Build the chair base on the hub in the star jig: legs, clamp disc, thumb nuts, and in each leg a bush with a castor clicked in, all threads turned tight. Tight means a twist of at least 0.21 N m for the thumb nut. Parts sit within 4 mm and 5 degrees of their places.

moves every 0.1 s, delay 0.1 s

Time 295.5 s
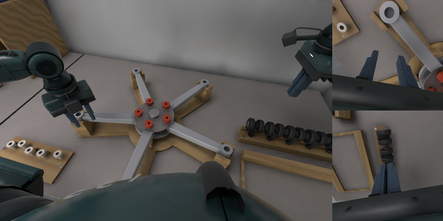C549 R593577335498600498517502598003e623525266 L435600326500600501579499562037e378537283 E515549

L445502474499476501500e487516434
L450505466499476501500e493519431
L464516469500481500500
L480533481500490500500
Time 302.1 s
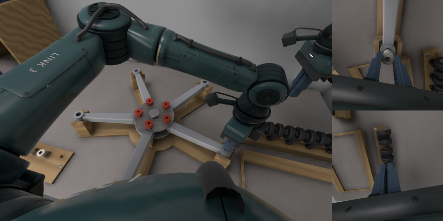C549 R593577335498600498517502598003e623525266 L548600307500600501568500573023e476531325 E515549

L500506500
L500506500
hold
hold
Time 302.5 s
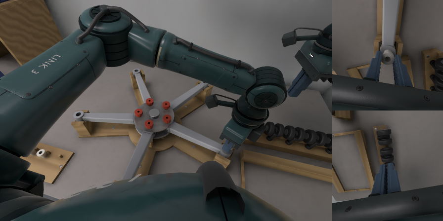C549 R593577335498600498517502598003e623525266 L548602307500600501568499573023e477532325 E515549

L500508500500501500500
L500513500
L499516500
L499519500
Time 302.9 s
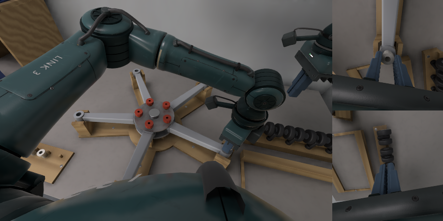C549 R593577335498600498517502598003e623525267 L549603307501600501569499572023e477533325 E515549

L498521500
L498522500
L498519500
hold
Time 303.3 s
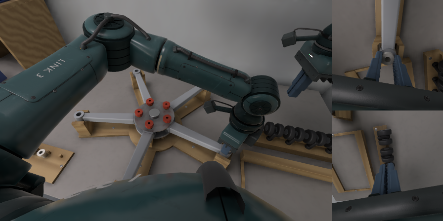C549 R593577335498600498517502598003e624525267 L549606307501600501569498572022e477535325 E515549

hold
L499507500500500500500
L500502500500501500511
L500500500
hold
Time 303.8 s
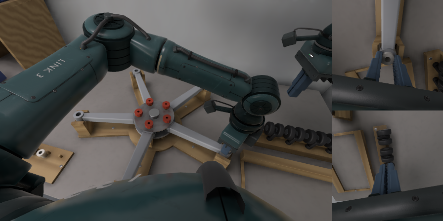C549 R593577335498600498517502598003e623525266 L548606307501600501569499572026e477535325 E515549

hold
L499498500
L497489501500499500500e496490501
L491480503500497500503
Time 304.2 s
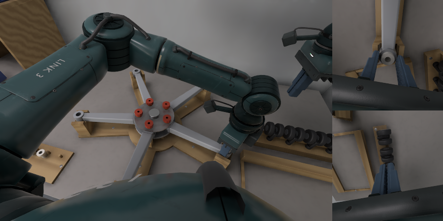C549 R593577335498600498517502598003e623525266 L548605307501600501570499572033e477535325 E515549

L472482507500493500500
L452492510500489500500
L441498513500486500500e442493511
L440500513499486500500e441492506
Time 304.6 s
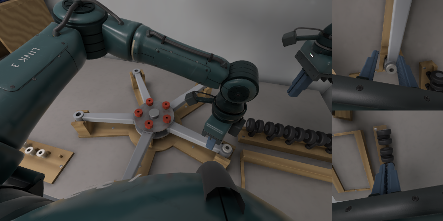C549 R593577335498600498517502598003e623525266 L534600310501600502561498579036e465530328 E515549

L439500514499485500500
L440500513499486501500
L438500514500485501500
L439500514500485501500
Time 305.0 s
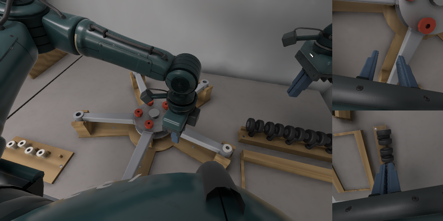C549 R593577335498600498517502598003e623525266 L509600316501600501543499590036e440528329 E515549

L440500513500486500500e437500479
L439501513499486500500e437500472
L438501512499486501500
L439500510500486501500
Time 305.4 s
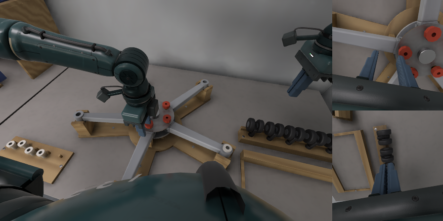C549 R593576335498600498517502598003e623524266 L483599321501600501523499597036e413528320 E515549

L439499509500485501500
L438500508500485501500
L438501506500485501500
L438501504500485500500
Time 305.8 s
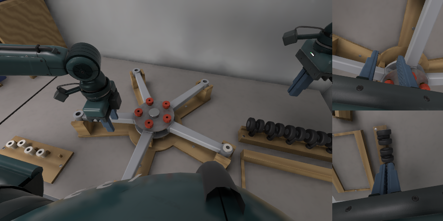C549 R593576335498600498517502598003e623525266 L458599324500600501502499600036e390531302 E515549

L437500503500485500500
L437500502500486501500
L438500500500486501500
L437500498499485501500
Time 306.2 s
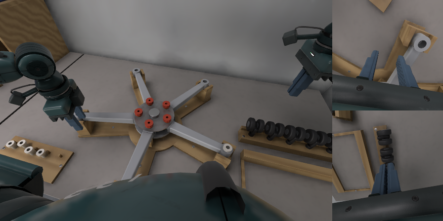C549 R593576335498600498517502598003e623525266 L432599325500600501482499598036e376538278 E515549

L437500497500485501500
L438500496500486501500e496514458
L438500496500486501500
L438501496500486501500
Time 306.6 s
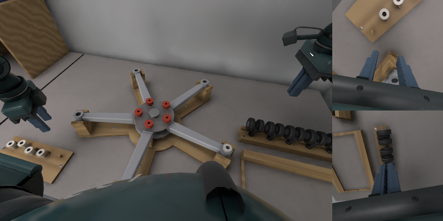C549 R593576335498600498517502598003e623525266 L406599323500600500461500592036e372543258 E515549

L437505495500486501500
L441510495500486501500e501504480
L452524496500489501500e501504488
L466536497500492501500e501504496
